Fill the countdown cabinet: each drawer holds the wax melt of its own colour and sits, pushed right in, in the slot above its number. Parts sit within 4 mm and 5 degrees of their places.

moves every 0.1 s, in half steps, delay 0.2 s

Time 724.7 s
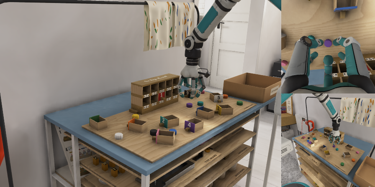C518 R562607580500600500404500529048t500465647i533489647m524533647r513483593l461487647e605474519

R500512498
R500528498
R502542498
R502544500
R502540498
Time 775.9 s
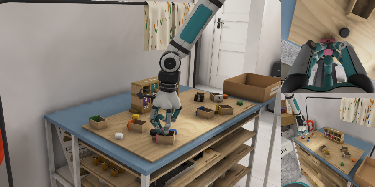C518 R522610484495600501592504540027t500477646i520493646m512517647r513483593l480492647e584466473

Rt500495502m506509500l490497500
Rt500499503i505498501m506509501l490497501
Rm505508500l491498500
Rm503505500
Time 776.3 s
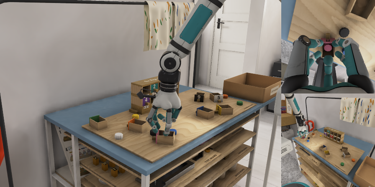C518 R522610484495600501592504540044t500464646i532490646m520527646r513483593l469489646e584466473

hold
hold
R485496504497500492500
R469494508495500479500
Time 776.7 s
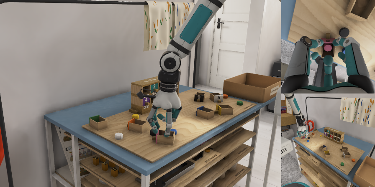C518 R522610484495600501592504540048t500465647i532489647m524533646r513483593l462488647e584466473

R462504509494500471500
R469518508492500467500
R481524506492500471500
R492524503495500479500
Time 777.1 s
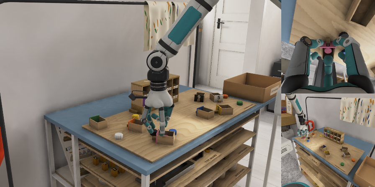C518 R516611485509600498591493540048t500465647i532489647m524533646r513483593l461488646e578472475

R500514500497500490500
hold
hold
hold
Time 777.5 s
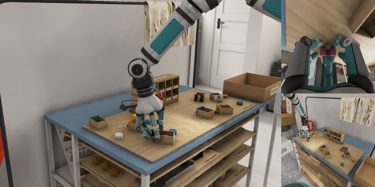C518 R514616485525597494589479540048t500465647i533489647m524533646r513483593l461488646e570484476

Rm495492501l509503501
hold
Rm494492500l510503500
Rm496495499
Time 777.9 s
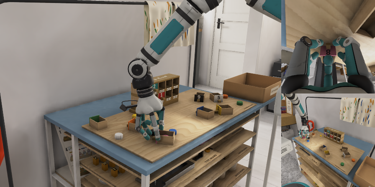C518 R514616485525597494589479540046t500465647i533489647m522530647r513483593l465489647e570484476

Rm496495499l506502498
Rm494492498l509503497
Rm492490496l512504496
Rm490488495l514506495
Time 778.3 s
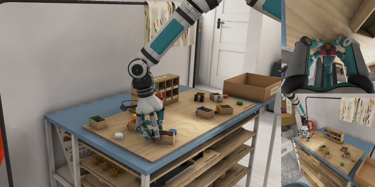C518 R514616485525597494589479540043t500465647i533489647m519526648r513483593l470490648e570484476

Rm488488494l515508494
Rm487488493l515509493
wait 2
R502478500
R501454504500498500500
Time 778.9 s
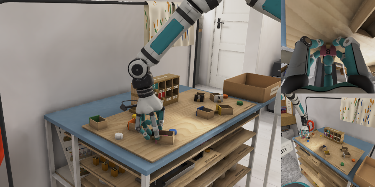C518 R514615485525597494589479540042t500465647i533489647m519524648r513483593l471489647e570484476

R510436515500486500500
R522436531500472500500
R535458551500454498500
R545484571500438498500
